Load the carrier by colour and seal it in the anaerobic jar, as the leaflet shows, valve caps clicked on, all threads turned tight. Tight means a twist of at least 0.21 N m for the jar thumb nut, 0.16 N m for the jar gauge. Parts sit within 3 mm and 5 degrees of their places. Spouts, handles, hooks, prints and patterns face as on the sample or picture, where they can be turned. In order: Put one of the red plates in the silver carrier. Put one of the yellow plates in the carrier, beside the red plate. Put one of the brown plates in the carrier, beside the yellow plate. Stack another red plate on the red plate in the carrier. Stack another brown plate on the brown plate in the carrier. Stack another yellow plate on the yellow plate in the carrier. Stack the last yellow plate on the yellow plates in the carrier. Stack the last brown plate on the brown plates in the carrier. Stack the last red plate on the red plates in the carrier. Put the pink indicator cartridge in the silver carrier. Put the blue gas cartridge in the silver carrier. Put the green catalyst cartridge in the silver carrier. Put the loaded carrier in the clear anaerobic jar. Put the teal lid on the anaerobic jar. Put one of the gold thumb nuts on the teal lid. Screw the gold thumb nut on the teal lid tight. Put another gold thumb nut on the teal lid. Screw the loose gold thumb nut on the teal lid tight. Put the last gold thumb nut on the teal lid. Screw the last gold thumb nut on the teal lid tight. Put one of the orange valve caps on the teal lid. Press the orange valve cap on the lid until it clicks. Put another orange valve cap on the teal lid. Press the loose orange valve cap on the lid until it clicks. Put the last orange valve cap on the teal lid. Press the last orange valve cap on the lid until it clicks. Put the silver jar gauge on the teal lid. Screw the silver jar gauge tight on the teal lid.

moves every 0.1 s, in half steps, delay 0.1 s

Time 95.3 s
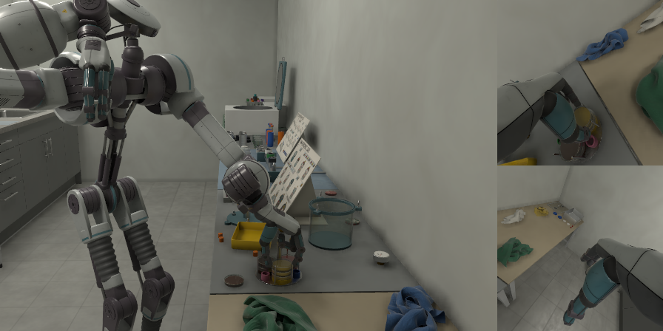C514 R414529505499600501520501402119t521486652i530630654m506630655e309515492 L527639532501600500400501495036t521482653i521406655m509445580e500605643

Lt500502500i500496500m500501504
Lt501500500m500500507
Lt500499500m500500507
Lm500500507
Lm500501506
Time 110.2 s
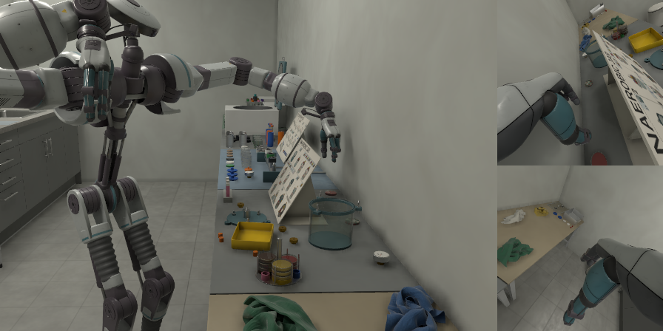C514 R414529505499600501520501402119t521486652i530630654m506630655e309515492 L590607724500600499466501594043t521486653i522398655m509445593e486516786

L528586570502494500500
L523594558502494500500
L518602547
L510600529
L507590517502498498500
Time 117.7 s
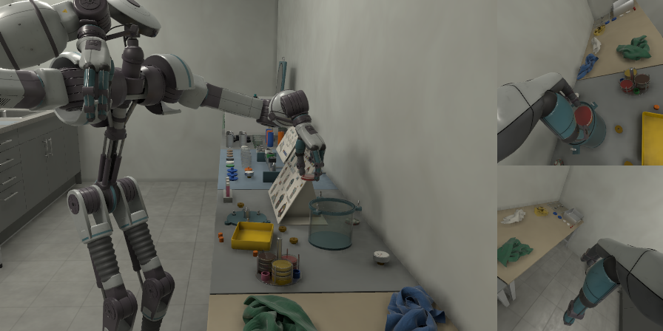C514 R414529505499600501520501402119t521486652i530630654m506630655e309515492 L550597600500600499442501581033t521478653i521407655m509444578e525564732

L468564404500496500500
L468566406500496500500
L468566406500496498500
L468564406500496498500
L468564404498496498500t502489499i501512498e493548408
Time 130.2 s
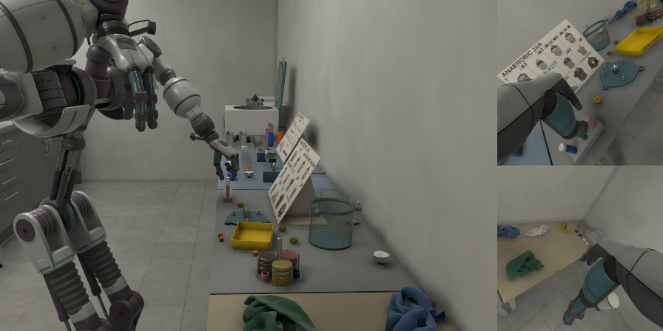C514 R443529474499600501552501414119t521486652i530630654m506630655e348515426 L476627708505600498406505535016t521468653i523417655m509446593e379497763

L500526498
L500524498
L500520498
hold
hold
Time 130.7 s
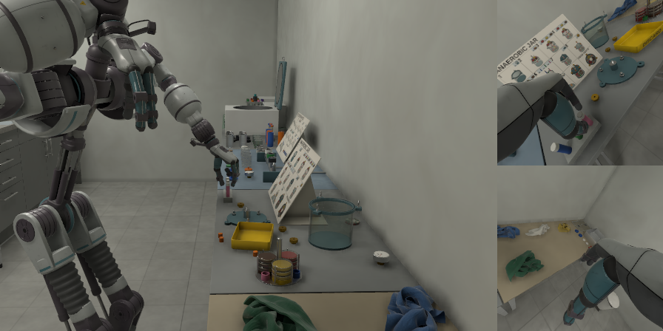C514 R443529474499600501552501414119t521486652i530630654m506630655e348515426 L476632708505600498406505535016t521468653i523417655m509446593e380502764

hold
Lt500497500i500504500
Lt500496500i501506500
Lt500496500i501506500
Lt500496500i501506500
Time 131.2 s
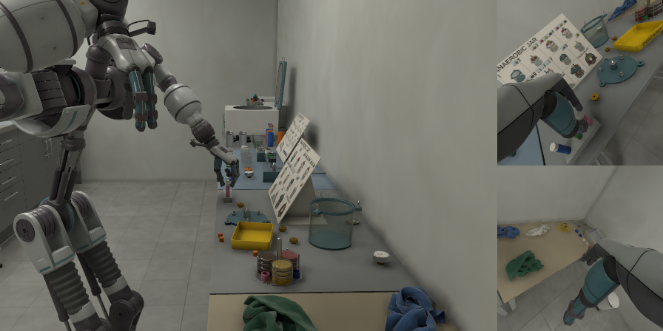C514 R443529474499600500552501414119t521486652i530630654m506630655e348515426 L476632708505600498406505535010t521464653i524422655m509446593e380502764

Lt500496500i501506500
Lt500496500i501506500
Lt500496500i501506500
Lt499500500i500502500
L500502500t500496499i500505498m500500499
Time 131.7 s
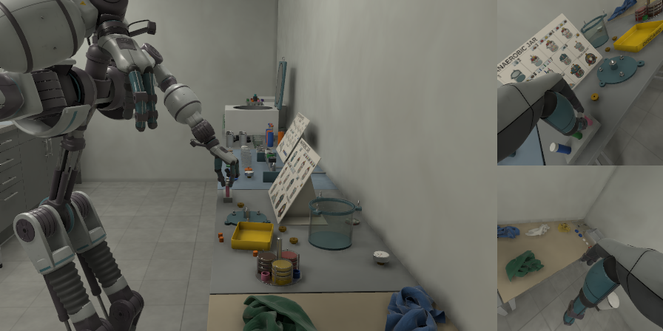C514 R443529474499600500552501414119t521486652i530630654m506630655e348515426 L476632708505600498406505535004t521461654i524428656m509446593e380502764

Lt501492498i501508497m500500496
Lt502489497i502510496
Lm500500496
Lt501488497i501511497m500500496
Li501511497m500500496
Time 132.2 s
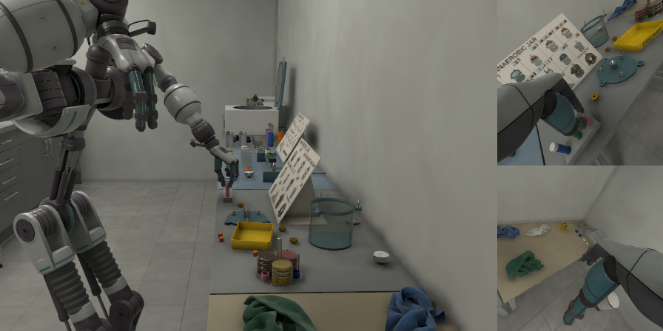C514 R443529474499600500552501414119t521486652i530630654m506630655e348515426 L476633708505600498406505535002t521459653i525429655m509446589e380502764

Lm500500496
Lt502489497i502512496m500500496
Lm500500496
L500492500m500500496
L500476500
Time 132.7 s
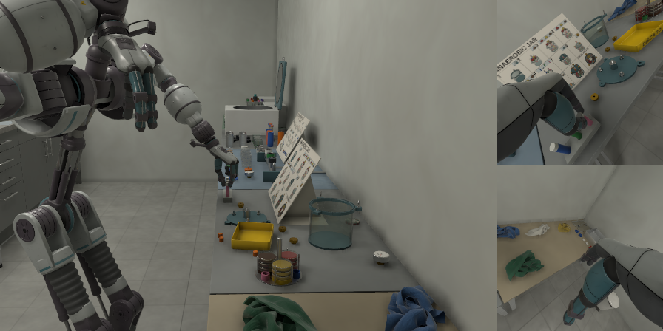C514 R443529474499600500552501414119t521486652i530630654m506630655e348515426 L476632708505600498406505535002t521459653i524429655m509446581e379502764

L503456494m500499497
L511436483500502500500
L521430466500506500500
L536438445500510500500
L548456424500514500500
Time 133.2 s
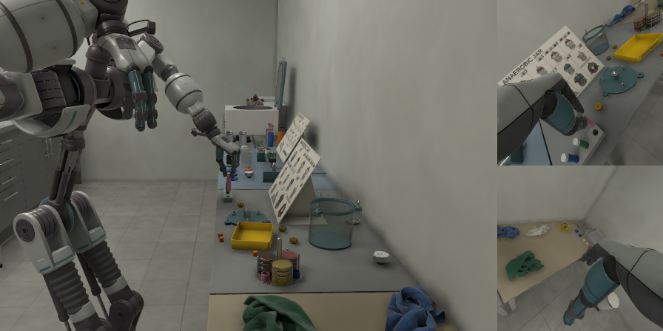C514 R443529474499600500552501414119t521486652i530630654m506630655e348515426 L480617701505600498408505538002t521459653i524429655m509445579e384489761

L555474411500516500500
L556486405500518500500e587526505
L554488401498518500500
L552488399498518498500
L550488398500518498500
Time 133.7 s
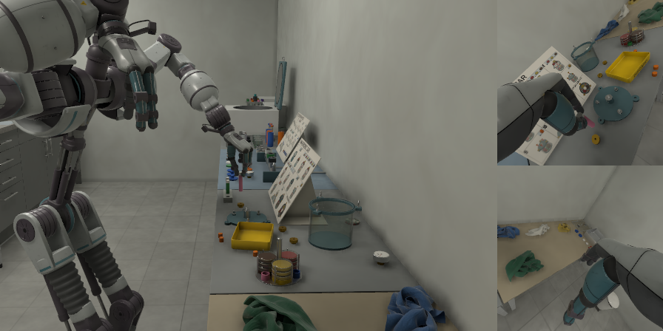C514 R443529474499600500552501414119t521486652i530630654m506630655e348515426 L493613679504600497414505550002t521459653i524429655m509445579e402492761

L548488396500520498500
L546488394500520500500
L544488394498518500500
L540488394498518498500
L537488393500518498500
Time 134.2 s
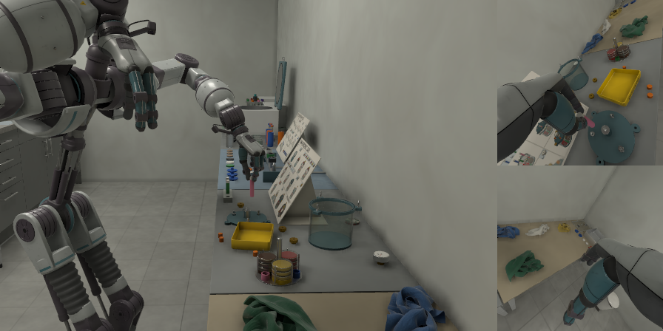C514 R443529474499600500552501414119t521486652i530630654m506630655e348515426 L505610650503600497425505566002t521459653i524429655m509445579e427519760

L533488391500518498500
L531488389500520498500
L529488389500520498500e583624441
L525488388500518500500e586614429
L523486388500518500500
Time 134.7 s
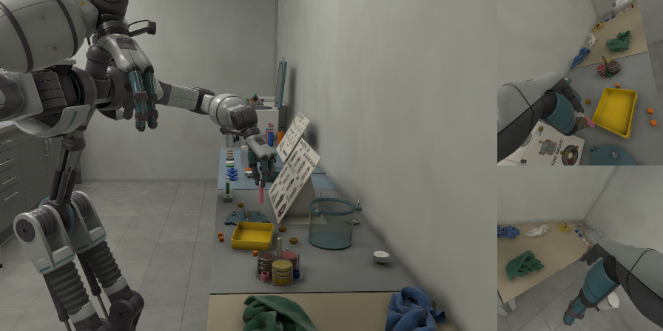C514 R443529474499600500552501414119t521486652i530630654m506630655e348515426 L512607624503600496436505576002t521459653i524429655m509445579e443548752

L519488386500518500500
L515490386500520498500
L513488387500520498500
L511488387498518498500
L507488385498518500500
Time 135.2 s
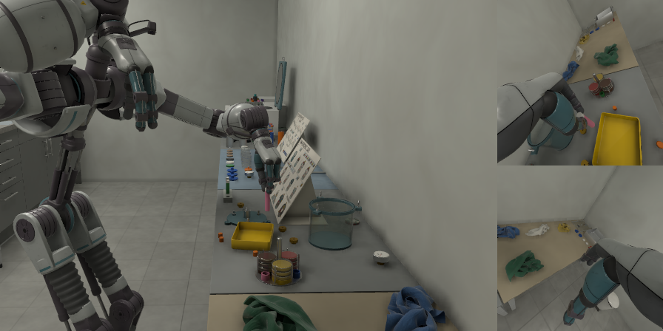C514 R443529474499600500552501414119t521486652i530630654m506630655e348515426 L517604592502600496451505587002t521459653i524429655m509445579e468573723

L503488387500518500500e568532398
L501488386500518498500e564522396
L499488386500518498500
L495490386500518500500
L493496386500518500500
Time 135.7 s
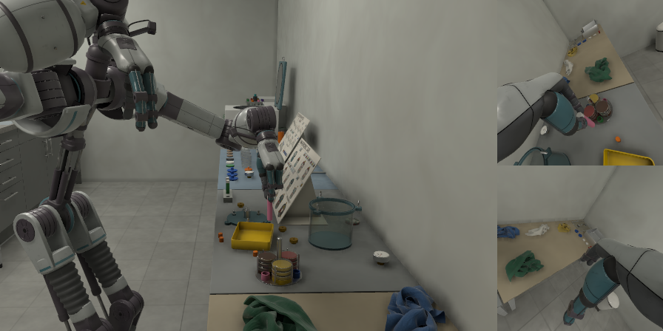C514 R443529474499600500552501414119t521486652i530630654m506630655e348515426 L517602565502600496465505593002t521459653i524429655m509445579e481579701

L491508390498518498500
L489526393498518498500
L488546407498514500500
L488558427500512500500
L492558450500508498500
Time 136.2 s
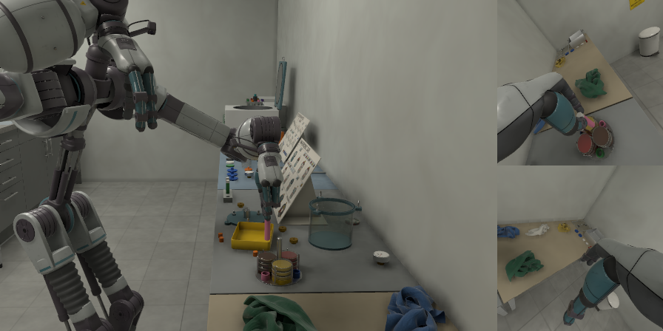C514 R443529474499600500552501414119t521486652i530630654m506630655e348515426 L514609537501600496480504598002t521459653i524429655m509445579e489586672

L495544468498504498500
L497528484498502500500
hold
hold
hold
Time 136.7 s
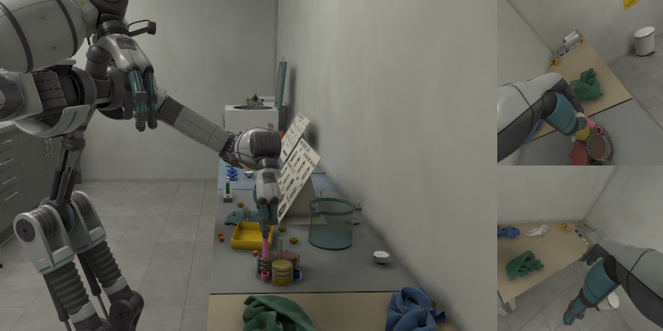C514 R443529474499600500552501414119t521486652i530630654m506630655e348515426 L514616533501600495482505598002t521459653i524429655m509445579e488589669

hold
Lt503488497i502511496
hold
hold
L502514500
L502528500502500500500
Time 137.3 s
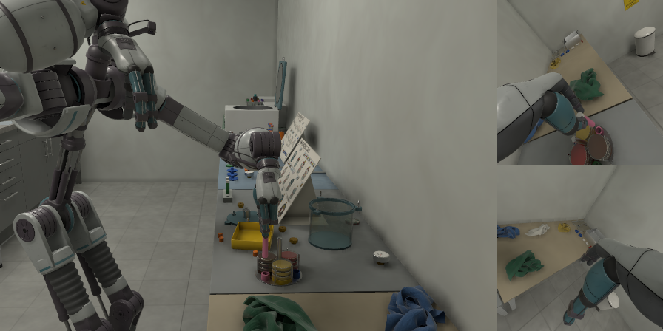C514 R443529474499600500552501414119t521486652i530630654m506630655e348515426 L514617533501600495482505598002t522459653i525429655m509445579e488589669

L502542498504500502500
L504544498e498508496
L504544498502500502500
L504534500
L500516500
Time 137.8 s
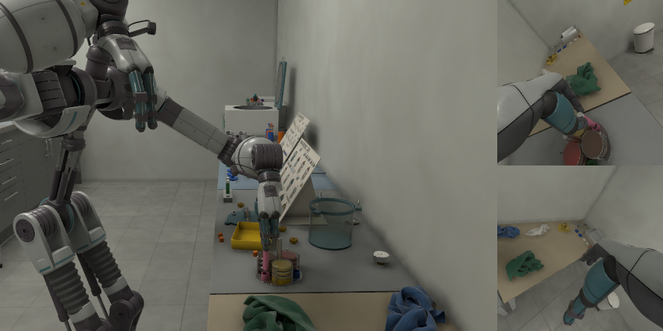C514 R443529474499600500552501414119t521486652i530630654m506630655e348515426 L515627532499600497482503598002t522459653i525429655m509445579e487592668

L500506500
hold
L500500500
hold
L500504500
L500508500
L500510500
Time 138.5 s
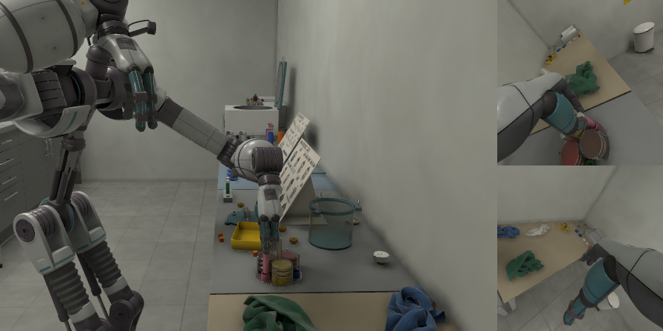C514 R443529474499600500552501414119t521486652i530630654m506630655e348515426 L515628532500600497482503598002t522459653i525429655m509445579e486592668

L500510500
L500510500
L500510500
L500510500
L500512500
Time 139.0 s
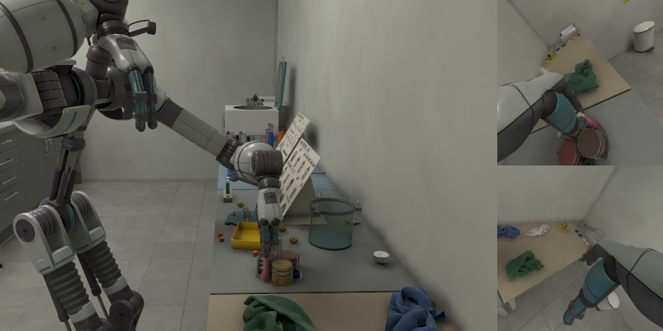C514 R443529474499600500552501414119t521486652i530630654m506630655e348515426 L515631533499600497482503598002t522459653i525429655m509445579e486593668

L500512500
L500510500
L500510500
L500510500
L500508500
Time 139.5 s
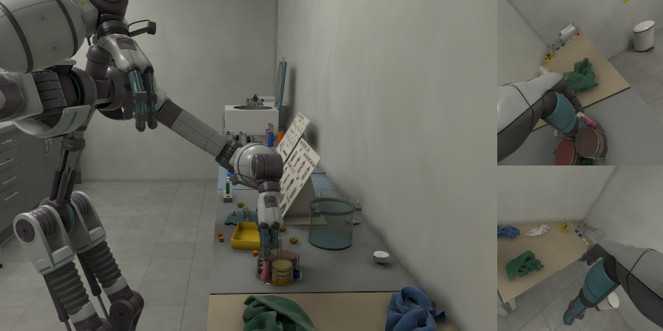C514 R443529474499600500552501414119t521486652i530630654m506630655e348515426 L515633532500600497482503598002t522459653i525429655m509445579e485594668

L500500500
hold
hold
hold
hold
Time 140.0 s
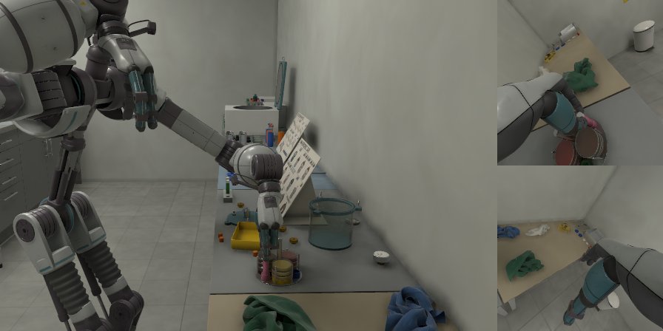C514 R443529474499600500552501414119t521486652i530630654m506630655e348515426 L515633532500600497482503598002t522459653i525429655m509445579e485594668

hold
Lt501489497i501510497
Lt501495499i501504499
Lt500501500i501500500
Li500500499
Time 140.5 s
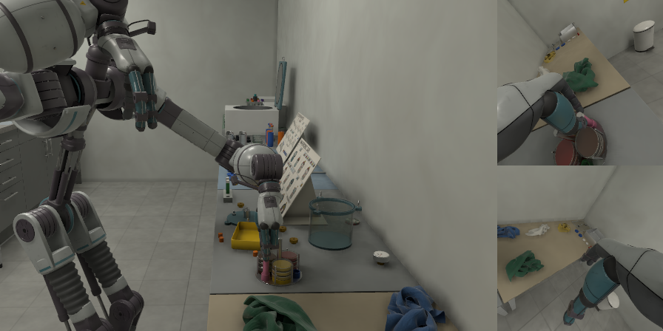C514 R443529474499600500552501414119t521486652i530630654m506630655e348515426 L515633532500600497482503598003t522459653i525428655m509445579e485594668

Lt500501500i499500500
Lt500501500i499499500
Lt500502500i500498500
Lt500506500i499493500m500500502
Lt500506500i499492500
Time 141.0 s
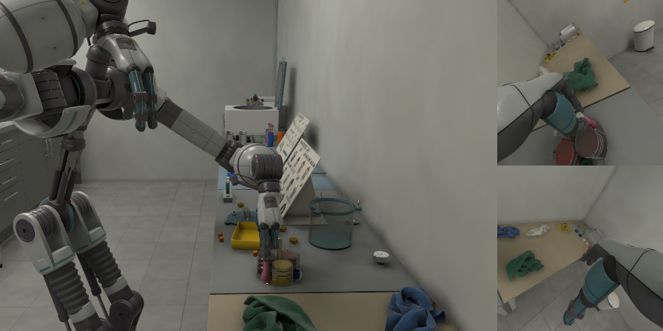C514 R443529474499600500552501414119t521486652i530630654m506630655e348515426 L515633532500600497482503598006t522462653i524426655m509445578e485594668

Lt500503500m500501509
Lt500499500m500501506
Lt500499500m500500509
Lt500499500m500500506
Lm500500506
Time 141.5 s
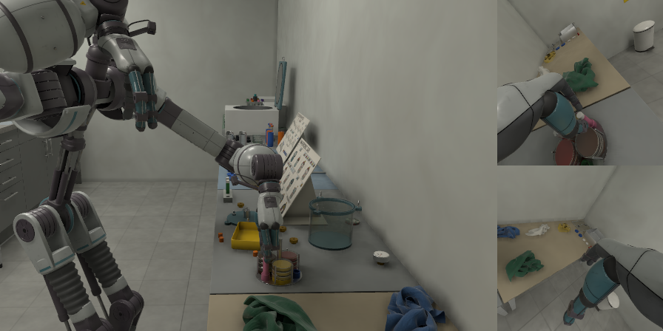C514 R443529474499600500552501414119t521486652i530630654m506630655e348515426 L515633532500600497482503598013t522466653i523419655m509446589e485594668

hold
hold
hold
hold
hold
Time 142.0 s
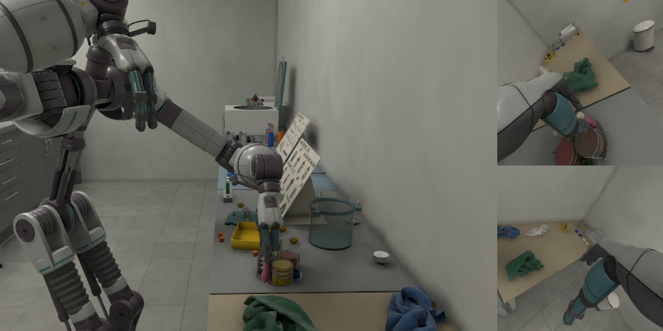C514 R443529474499600500552501414119t521486652i530630654m506630655e348515426 L515633532500600497482503598013t522465653i523419655m509446593e485594668

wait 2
L500484500
L500466502
L501442516500496500500
L503432536502494500500
L509434565500488500500
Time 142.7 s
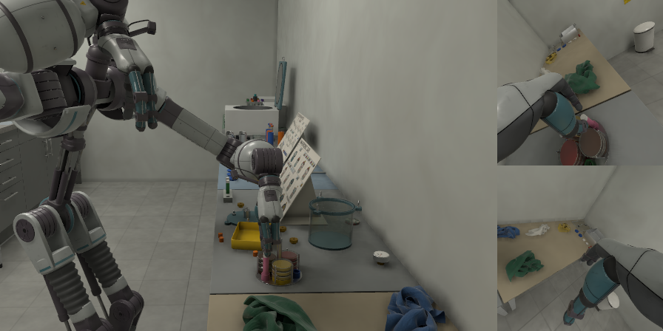C514 R443529474499600501552501414119t521486652i530630654m506630655e348515426 L515627533500600497481503598013t522465653i523419655m509446593e486592669

L511446589500484500500
L511470609500480502500
L509486614500478502500
L507502616500478500500e461480610
L505504616500478500500
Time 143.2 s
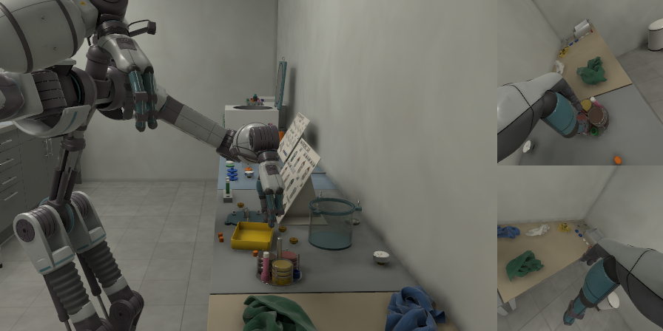C514 R443529474499600501552501415119t521486652i530630654m506630655e348515426 L517616559500600497465503594013t522465653i523419655m509446593e480586695

L503504616500478500500
L499506616502478500500
L497506617502478500500
L497504615500478500500t500501500i500499500
L493506615500478502500
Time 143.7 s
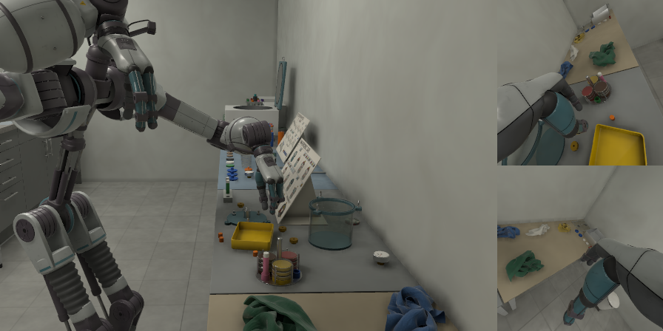C514 R443529474499600501552501414119t521486652i530630654m506630655e348515426 L517616586502600497449503586013t522465653i523419655m509446593e469580717

L491506615500478502500
L489504615500478500500e431426594
L487504615502478500500e431414588
L483504614502478500500
L481504614500478500500
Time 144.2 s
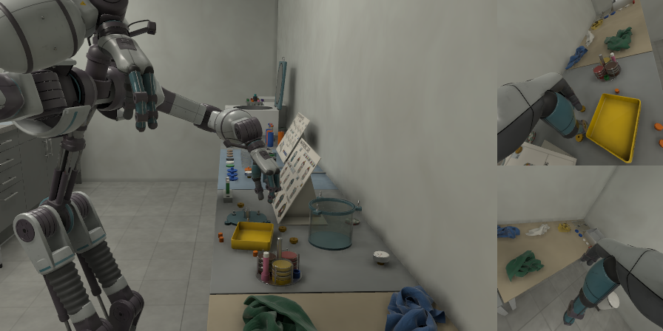C514 R443529474499600501552501414119t521486652i530630654m506630655e348515426 L515617619502600497431503573014t521466653i523418655m509446593e447559746

L477508614500478500500
L477504614500478500500
L475504612500478500500
L473504611500476500500
L469506611500476502500
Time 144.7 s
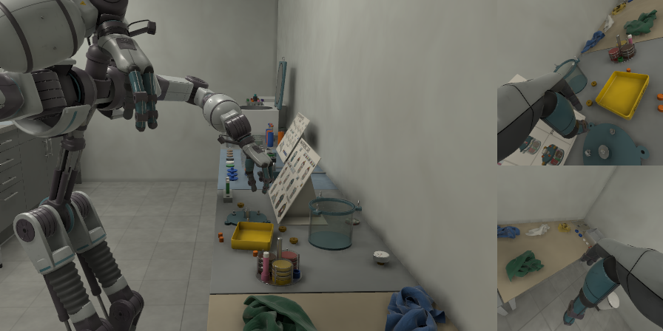C514 R443529474499600501552501414119t521486652i530630654m506630655e348515426 L509619648504600498418504558014t521466653i523418655m509446593e430525760

L467506611500478502500e445372509
L465504611500478500500e440388503
L463504609500478500500e436408501
L461504610502478500500
L459506608502478500500
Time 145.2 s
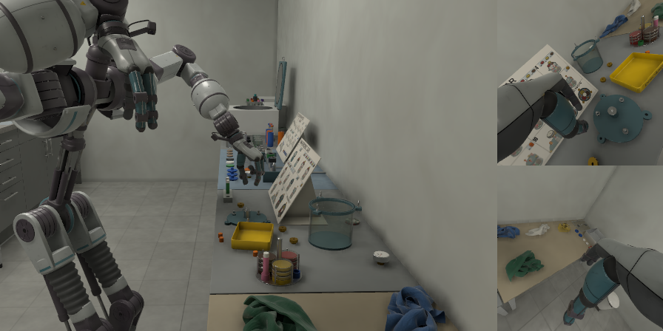C514 R443529474499600501552501414119t521486652i530630654m506630655e348515426 L500620676504600498408504540014t521466653i523418655m509446593e414498761

L456506606500478500500
L454506606500478500500
L452504604502478502500
L450504604502478502500t500501500i500499500
L448506603500478500500
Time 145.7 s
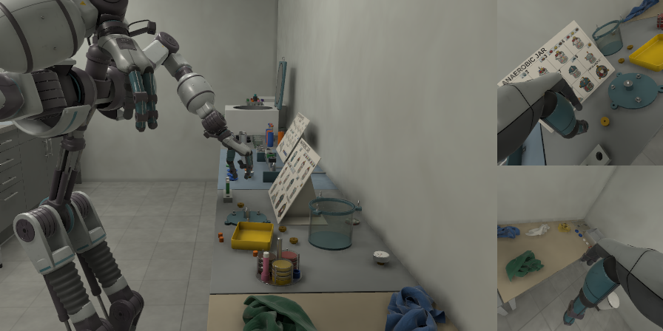C514 R443529474499600501552501414119t521486652i530630654m506630655e348515426 L488621704504600499402504521014t521466653i523418655m509446593e393487760

L448508601500478500500
L449514590500480500500
L456518578502484500500
L469520557502488500500
L481516536502492502500
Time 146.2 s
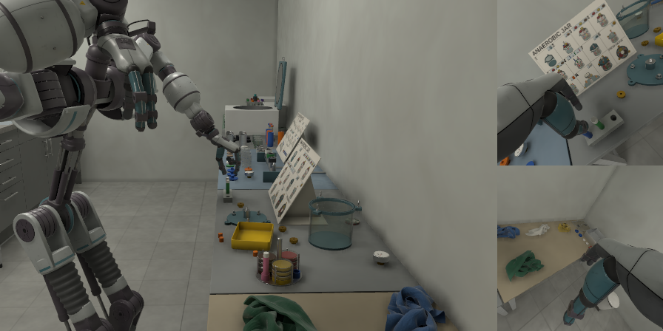C514 R443529474499600501552501414119t521486652i530630654m506630655e348515426 L476624727505600500400505504015t521467653i523417655m509446593e375488760

L491510517500496502500
hold
L500500500
hold
hold
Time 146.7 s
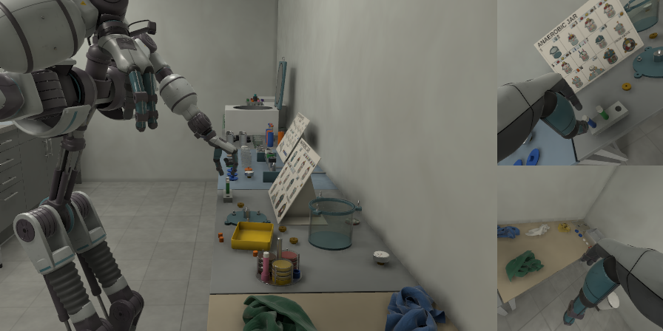C514 R443529474499600501552501414119t521486652i530630654m506630655e348515426 L474625730505600500400505501015t521467653i523417655m509446593e374489760

hold
hold
L500510500
L502520500
L502526500
L502526500
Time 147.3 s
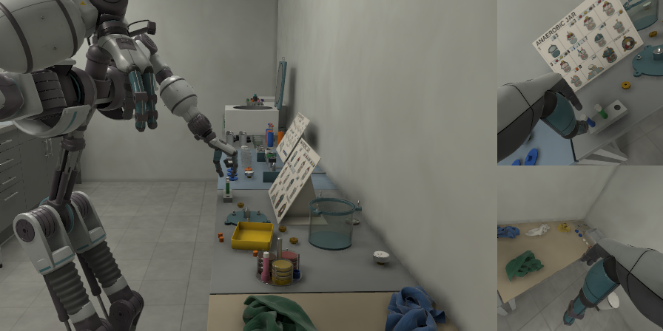C514 R443529474499600501552501414119t521486652i530630654m506630655e348515426 L474629730505600500400505501015t521467653i523417655m509446593e375492761

L500524500
L500518500
L498510500
hold
L500500500
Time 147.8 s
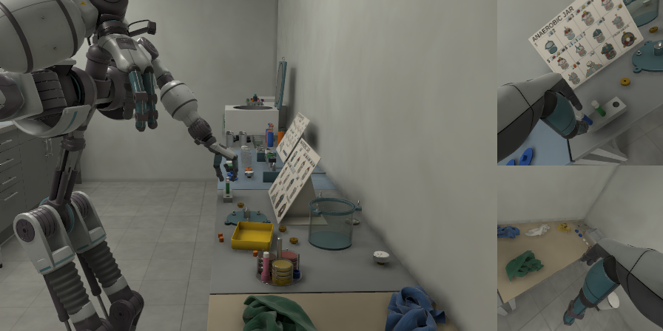C514 R443529474499600501552501414119t521486652i530630654m506630655e348515426 L474633730505600500400505501015t521467653i523417655m509446593e375496762

Lt500498500i500503500
Lt500494500i500506500
hold
Lt500495500i501506500
Lt500495500i501506500
Lt500496500i501506500
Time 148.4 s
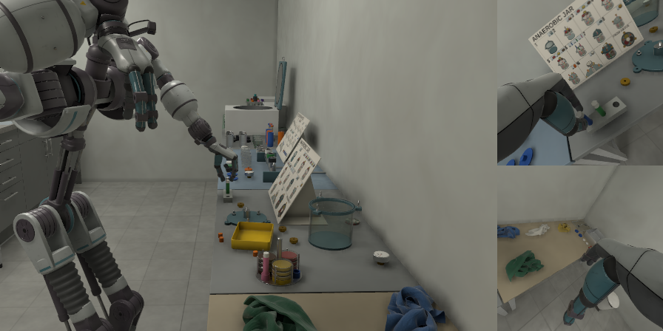C514 R443529474499600500552501414119t521486652i530630654m506630655e348515426 L474633730505600500400505501005t522460653i524425655m509446593e375496762

Lt500495500i501506500
Lt500497499i500504499
Lt501493497i501508497m500500497
Lt501488496i502512495m500501496
hold
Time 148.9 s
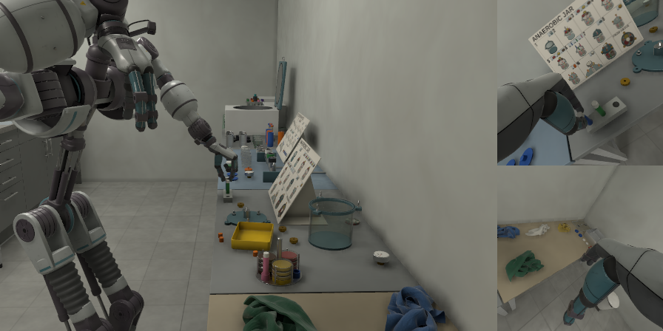C514 R443529474499600500552501414119t521486652i530630654m506630655e348515426 L474633730505600500400505501002t522459653i524428655m509446590e375496762

Lt501488497m500500496
Lm500500496
Lm500500496
Lm500500496
L500498500
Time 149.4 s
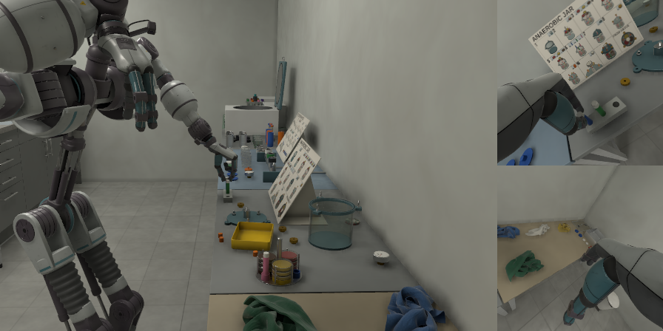C514 R443529474499600500552501414119t521486652i530630654m506630655e348515426 L474633730505600500400505501001t521458653i524428655m509446584e375496762

L500484500m500500496
L500464500
L503436494m500499497
L509418487500502500500
L520404472500504500500
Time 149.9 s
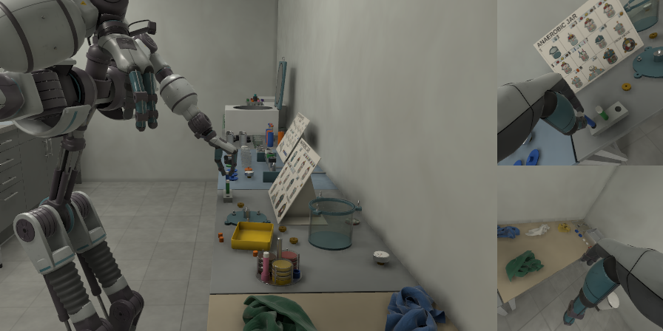C514 R443529474499600500552501414119t521486652i530630654m506630655e348515426 L475621729505600500400505502001t521458653i524428655m509445580e374484759

L531406457500506500500m500499499
L547430434500510500500
L559458417500512500500
L566486404498514500500
L566498400498514500500
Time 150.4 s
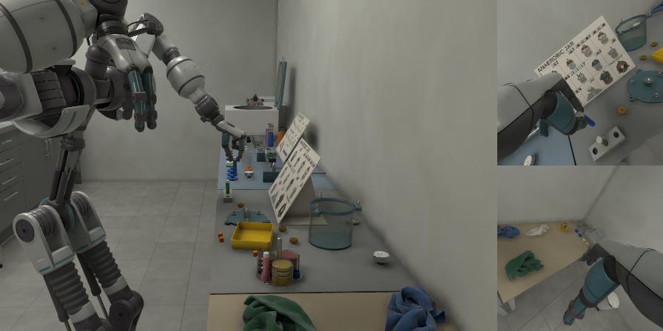C514 R443529474499600500552501414119t521486652i530630654m506630655e348515426 L487605712504600500401504511002t521458653i524428655m509444579e389471754

L564504398500514498500
L562504397500514498500e593538508
L560504395500514498500
L558504395498514498500
L555504393498514498500
